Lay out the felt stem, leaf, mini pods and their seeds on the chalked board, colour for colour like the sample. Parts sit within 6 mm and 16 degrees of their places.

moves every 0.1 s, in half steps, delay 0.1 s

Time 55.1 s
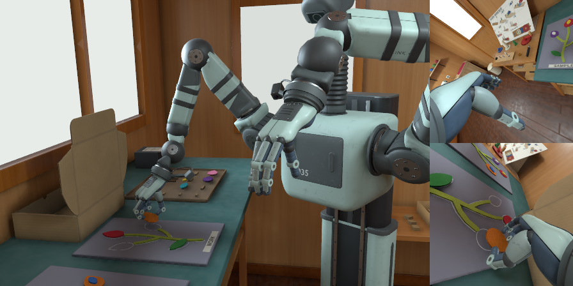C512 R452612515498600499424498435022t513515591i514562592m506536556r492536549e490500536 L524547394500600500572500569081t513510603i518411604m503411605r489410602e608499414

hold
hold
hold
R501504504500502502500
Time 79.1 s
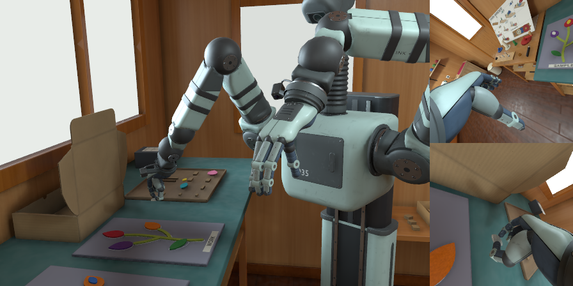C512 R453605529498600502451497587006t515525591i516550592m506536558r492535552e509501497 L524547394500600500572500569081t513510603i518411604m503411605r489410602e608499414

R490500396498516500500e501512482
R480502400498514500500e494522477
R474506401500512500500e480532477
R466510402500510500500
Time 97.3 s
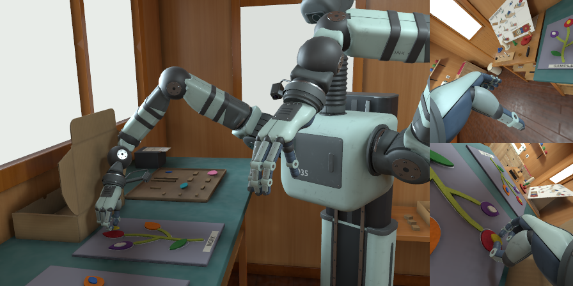C512 R428613502498600498479498402006t514525591i516550592m505537557r492535551e475518527 L523547394500600500572500569081t513510603i518411604m503411605r489410602e608499414

hold
R500506500500506500500
R498514500498510500500
R500514500
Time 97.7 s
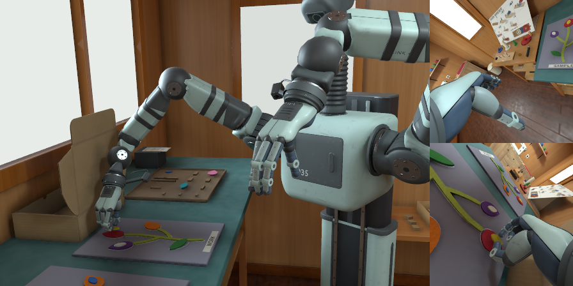C512 R428614502498600499478498402006t514525591i516550592m505537557r492535551e475518527 L524547394500600500572500569081t513510603i518411604m503411605r489410602e608499414

R502510500
hold
hold
hold
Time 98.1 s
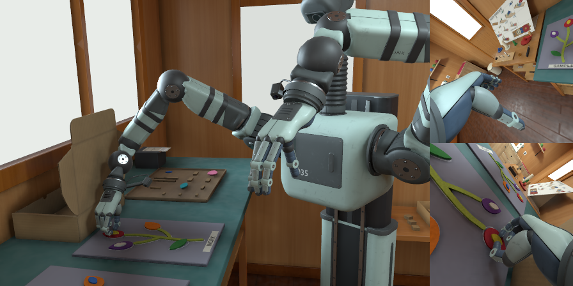C512 R427616502498600498475497403006t514525591i516550592m505537557r492535551e474519527 L523547394500600500572500569081t513510603i518411604m503411605r489410602e608499414

R502496500t500501499i500498499
R502494500t499500500i500499500
Rt500499500i500501500
R504494501
Rt500498500i500502500
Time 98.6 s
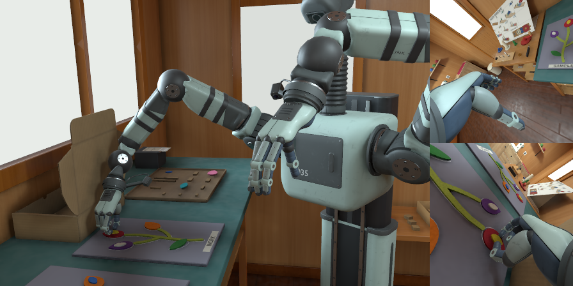C512 R427616502498600498475497403006t514525591i515550592m505537557r492535551e474519527 L523547394500600500572500569081t513510603i518411604m503411605r489410602e608499414

R502494500t500496500i499506500m500500502r500499502
R505490503500502500500t500494501i499508500m500500504r500499503
R508484509500506500500t500497500r500499503
R516478522500514500500m500500503r500500502
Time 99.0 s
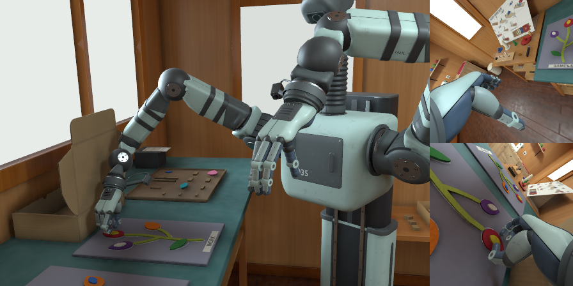C512 R428614502498600498474497403015t514520591i515557592m505537560r492534553e475517527 L523547394500600500572500569081t513510603i518411604m503411605r489410602e608499414

R523472537500522500500
R530474554500530500500r500500501
R536476567500538500500
R539480580500548500500
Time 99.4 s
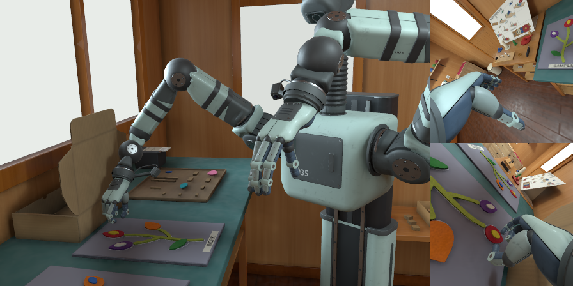C512 R432610510498600498460497409016t514520591i514559592m505537562r492534555e479511529 L524547394500600500572500569081t513510603i518411604m503411605r489410602e608499414

R541484592500554500500
R540486599500554500500
R538490601500554500500
R536492601500554500500
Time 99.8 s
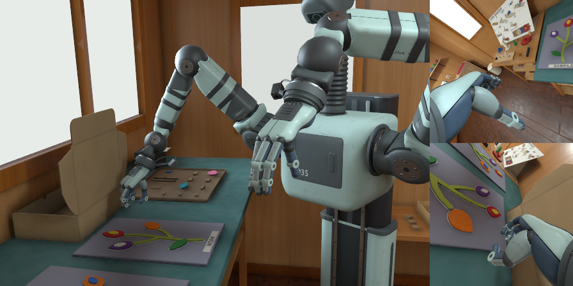C512 R441606533497600499424497435016t514520591i514559592m505537562r492534555e488501537 L524547394500600500572500569081t513510603i518411604m503411605r489410602e608499414

R532494602500554500500
R528494603500554500500e499500506
R527494605502554500500e492506499
R525496605502554500500e496504511
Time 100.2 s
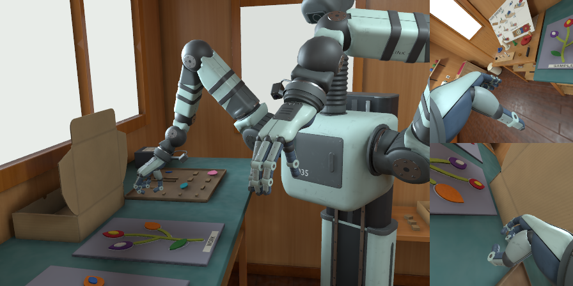C512 R447605555496600499404496471016t514520591i514559592m505537562r492534555e489500541 L524547394500600500572500569081t513510603i518411604m503411605r489410602e607499414

R525498603500554500500
R523498606500554500500
R519496608500554500500
R517498607500554500500
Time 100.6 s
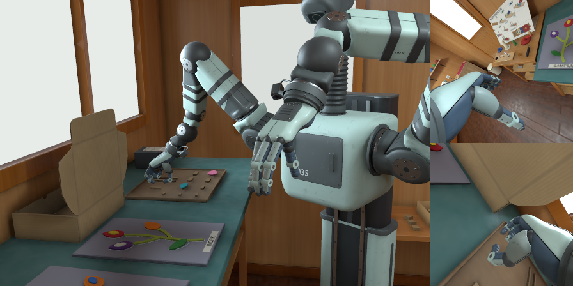C512 R451604576497600501400497507016t514520591i514559592m505537562r492534555e489501545 L524547394500600500572500569081t513510603i518411604m503411605r489410602e607499414

R515498605502552500500
R513498605502552502500
R511500606500554502500
R507502608500554500500
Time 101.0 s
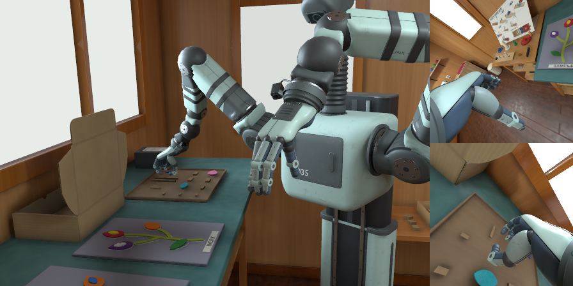C512 R454604602497600502414496550016t514520591i514559592m505537562r492534555e485506551 L523547394500600500572500569081t513510603i518411604m503411605r489410602e607499414

R505502609500554500500
R503502607500554500500
R501504606500554500500
R498506604500554502500
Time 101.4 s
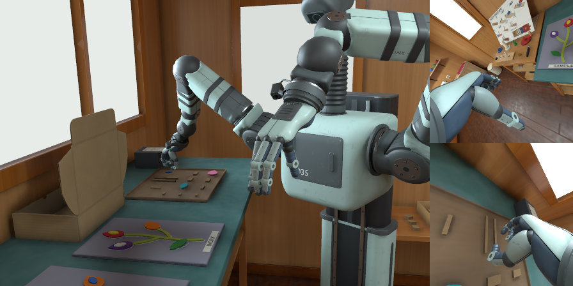C512 R454605623498600502437497577016t514520591i514559592m505537562r492534555e482511555 L523547394500600500572500569081t513510603i518411604m503411605r489410602e607499414

R496508600502554502500
R493512589502552500500
R493518572500546500500
R494520548500538502500
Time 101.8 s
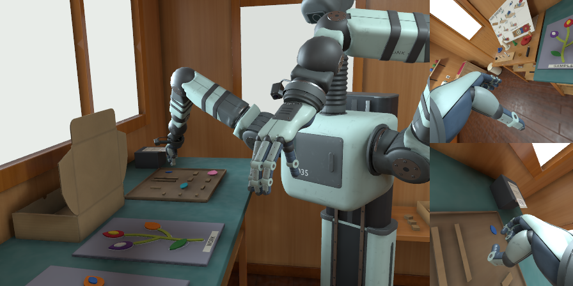C512 R453607645499600503473497596016t514520591i514559592m505537562r492534555e478520565 L523547394500600500572500569081t513510603i518411604m503411605r489410602e608499414

R497520527500530502500
R500510512502516500500
hold
hold
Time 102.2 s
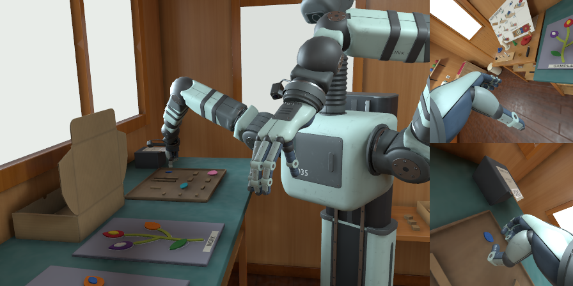C512 R451612653499600503495497600016t514520591i514559592m505537562r492534555e477527570 L523547394500600500572500569081t513510603i518411604m503411605r489410602e608499414

hold
R493506505498498500500
R486514511498496500500
R489520508
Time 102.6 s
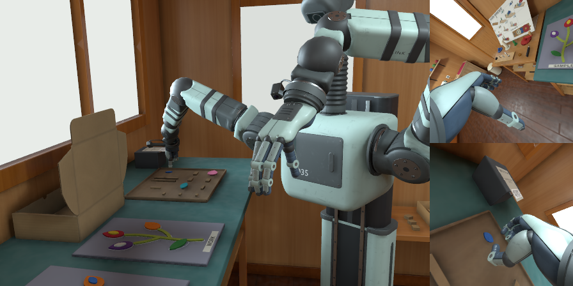C512 R451612653499600503494497600016t514520591i514559592m505537562r492534555e477528571 L524547394500600500572500569081t513510603i518411604m503411605r489410602e608499414

R497522505500498500500
R500518502
R502516500
R504512499
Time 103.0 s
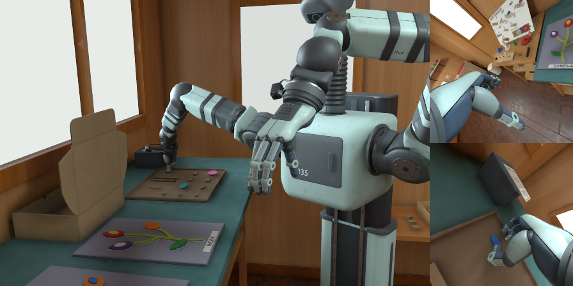C512 R449617654499600502493498600016t514520591i514559592m505537562r492534555e477532573 L523547394500600500572500569081t513510603i518411604m503411605r489410602e608499414

R502506500
R502502500
hold
hold
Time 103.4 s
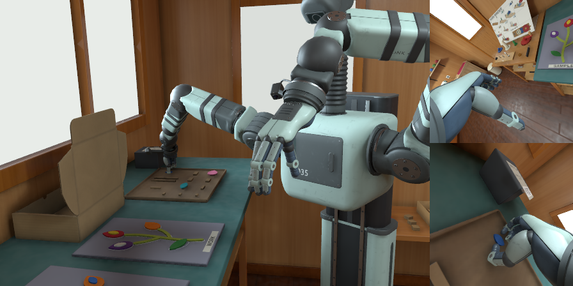C512 R449619654499600502492498600016t514520591i514559592m505537562r492534555e477532574 L523547394500600500572500569081t513510603i518411604m503411605r489410602e608499414

Rt500504500i500496500
Rt500505500i500495500
Ri500495500
Ri501495500
Rt501502500i501495500
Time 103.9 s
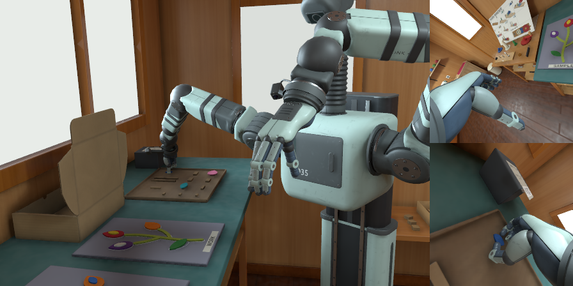C512 R449619654499600502493498600009t514524591i515554592m505537562r492534555e477532574 L523547394500600500572500569081t513510603i518411604m503411605r489410602e608499414

Ri501495500
Rt500499500i500499500
Rt500501499i500498499m500500499r500500499
Rm500500497r500500498
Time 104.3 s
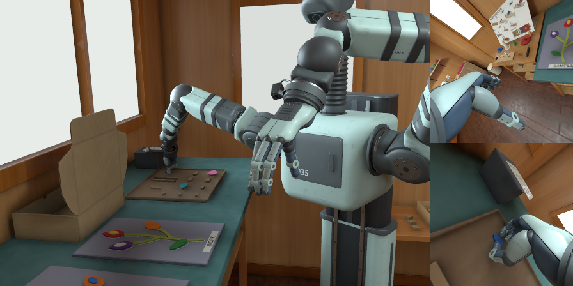C512 R449619654499600502492498600007t514524591i515550592m505537562r492534555e477532574 L523547394500600500572500569081t513510603i518411604m503411605r489410602e608499414

R502498500t500503499i500497499r500500497
R502496500m500500497
R502494500r500501498
hold
Rm500500499
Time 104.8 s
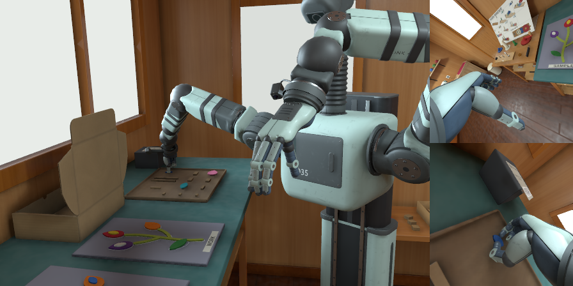C512 R449618654499600502493498600006t514525591i515550592m505537558r492534552e477532573 L523547394500600500572500569081t513510603i518411604m503411605r489410602e608499414

hold
hold
R504490499500498500500
R503480495500496500500
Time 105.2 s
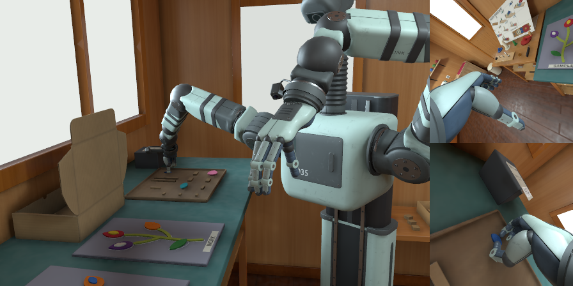C512 R449618654499600502493498600006t514525591i515549592m505537557r492535551e477532573 L523547394500600500572500569081t513510603i518411604m503411605r489410602e608499414

R503472485500488500500
R506470475500476500500
R505470459500464500500
R505472446498456502500
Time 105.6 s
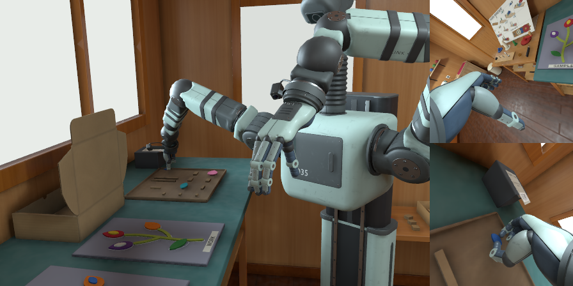C512 R449613650499600502479498598006t514525591i515549592m505537557r492535551e477525568 L523547394500600500572500569081t513510603i518411604m503411605r489410602e608499414

R503476435498450500500
R503480428500446500500
R505484424500444500500
R504488420498444500500
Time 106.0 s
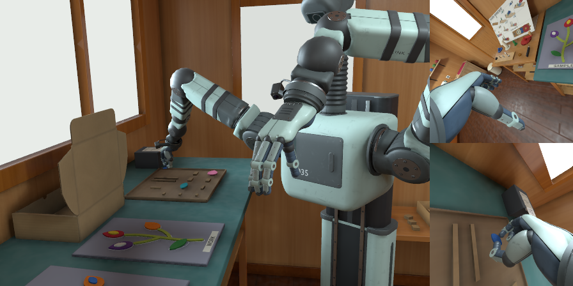C512 R449608635498600502443497582006t514525591i515549592m505537557r492535551e479517562 L523547394500600500572500569081t513510603i518411604m503411605r489410602e608499414

R503490414498444500500
R504490410500444500500
R506492408500444500500
R505494402498446500500
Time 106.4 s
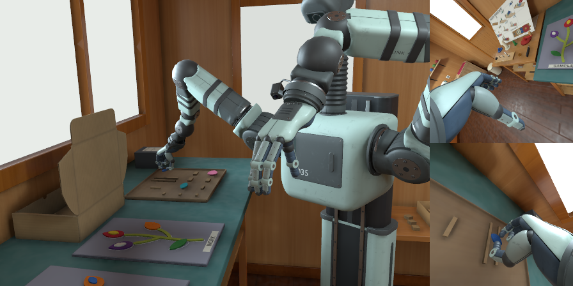C512 R450606616498600501414497552006t514525591i515549592m505537557r492535551e482511557 L523547394500600500572500569081t513510603i518411604m503411605r489410602e607499414

R504494398498446500500
R504494396500446500500
R503496394500446500500
R504496396500450500500
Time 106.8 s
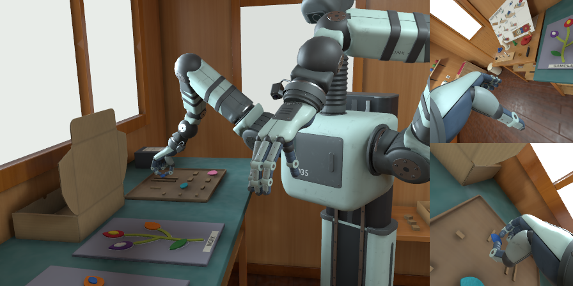C512 R450605596497600500402497518006t514525591i515549592m505537557r492535551e484508554 L523547394500600500572500569081t513510603i518411604m503411605r489410602e607499414

R506498395500452500500
R505498393500454500500
R503498394500458500500
R503500394500460500500
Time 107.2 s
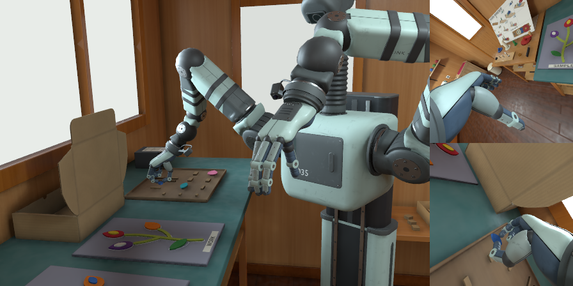C512 R451605569497600500403497477006t514525591i515549592m505537557r492535551e485504544 L523547394500600500572500569081t513510603i518411604m503411605r489410602e607499414

R505502393498462500500
R506502395498464498500
R504502396500468500500
R503504394500470500500
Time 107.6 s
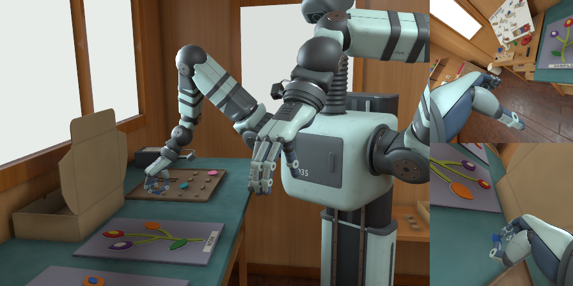C512 R451605549498600499411498454006t514525591i515549592m505537557r492535551e486503536 L523547394500600500572500569081t513510603i518411604m503411605r489410602e607499414

R504508396500474500500
R504512400500476500500
R505516412500482500500e505518434
R503518428500486500500e502520443
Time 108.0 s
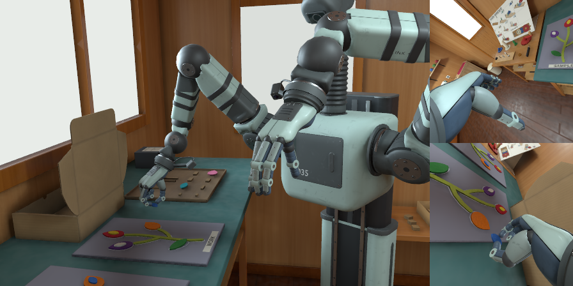C512 R452608523498600500424498435006t514525591i515549592m505537557r492535551e488504518 L524547394500600500572500569081t513510603i518411604m503411605r489410602e608499414

R502522453498492500500e493522463
R502522475498496500500t500503499i501497499
R501514492
hold
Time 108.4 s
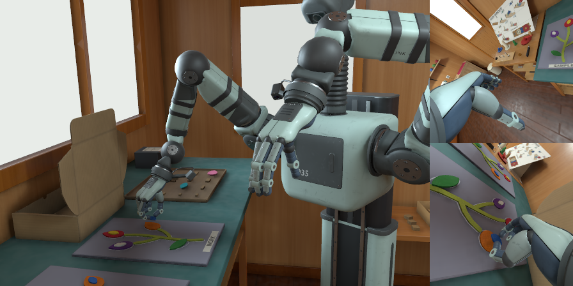C512 R452613514499600499428498431006t514525591i515549592m505537557r492535551e487508513 L524547394500600500572500569081t513510603i518411604m503411605r489410602e608499414

hold
hold
hold
hold
hold
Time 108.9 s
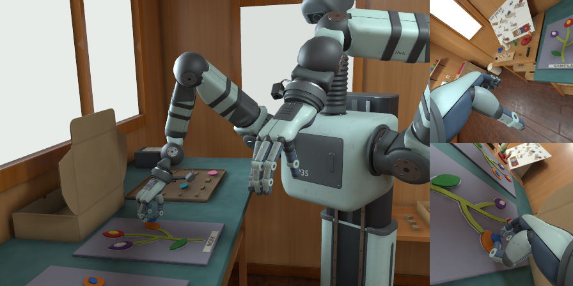C512 R452613514498600499428498431006t514525591i516549592m505537557r492535551e487508513 L524547394500600500572500569081t513510603i518411604m503411605r489410602e608499414

hold
R500498502
hold
R502498502
hold
R501502504500502502500
R497506509500508500500
R499510508500510500500
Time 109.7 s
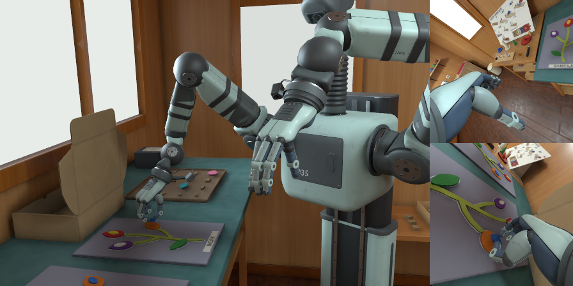C512 R452614514498600499427498432006t514525591i516549592m505537557r492535551e486509513 L524547394500600500572500569081t513510603i518411604m503411605r489410602e608499414

R501512504
R502510502
R500506502
R500504502
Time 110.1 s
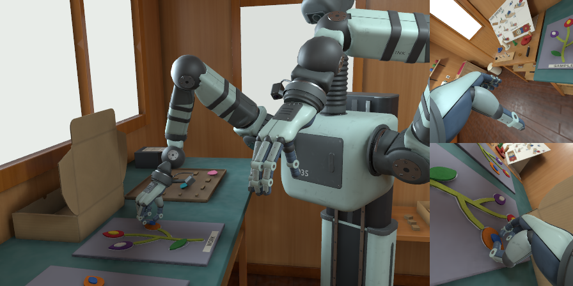C512 R452616515498600499424498435006t514525591i516549592m505537557r492535551e485510513 L524547394500600500572500569081t513510603i518411604m503411605r489410602e608499414

hold
hold
hold
R502496500t500501499i500498499
Rt499500500i500499500
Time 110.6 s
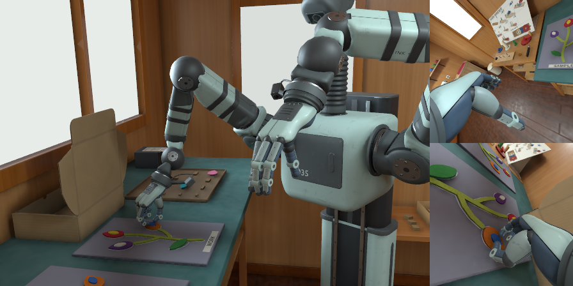C512 R451616515498600499424498435006t514525591i516549592m505537557r492535551e484511513 L524547394500600500572500569081t513510603i518411604m503411605r489410602e608499414

R502496502t500499500i500501500
R502496502
R502494502t500498500i500502500
R502494502t500496500i499507500m500500502r500499502
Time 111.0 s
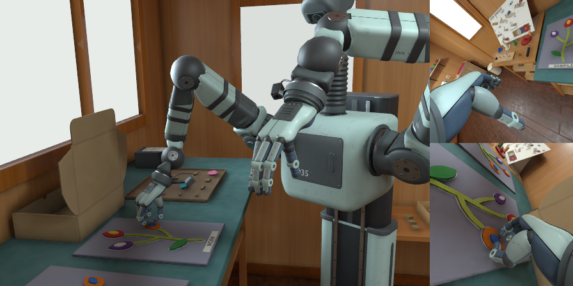C512 R451616515498600499424498435007t514524591i516550592m505537557r492535551e485510513 L524547394500600500572500569081t513510603i518411604m503411605r489410602e608499414

R502490500t500493500i499510499m500500504r500499503
R502480500t499491500i498511499
R502464502t497490501i498511500m500500503r500500502
R502448502t499489503i498510501
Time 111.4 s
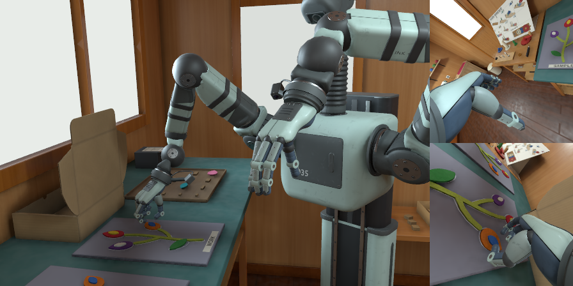C512 R451614515498600499424498435019t514517591i514560591m505537561r492534554e487508513 L523547394500600500572500569081t513510603i518411604m503411605r489410602e608499414

R502432500t500493502i499508501r500500501
R500418500t501497500
R498408498500500498500t500500499
R496406499e569464490
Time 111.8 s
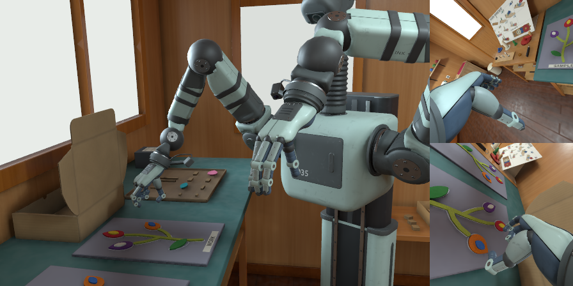C512 R451597515498600499424498435034t513507592i513571592m505537562r492534555e503497512 L524547394500600500572500569081t513510603i518411604m503411605r489410602e608499414

R492422499500500498500e551478491
R489444498500500498500
R492472499
hold
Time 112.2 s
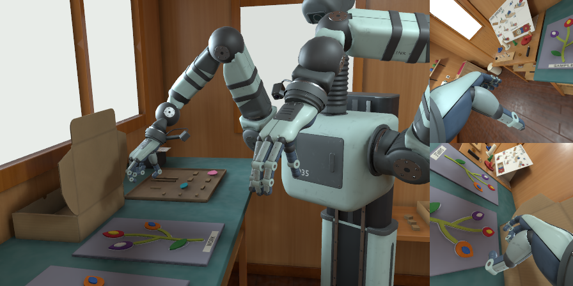C512 R449582514499600499424499435034t513508592i513571592m505537562r492534555e511493511 L524547394500600500572500569081t513510603i518411604m503411605r489410602e608499414

hold
hold
hold
hold
R507504493502486500500t500504499i500496499
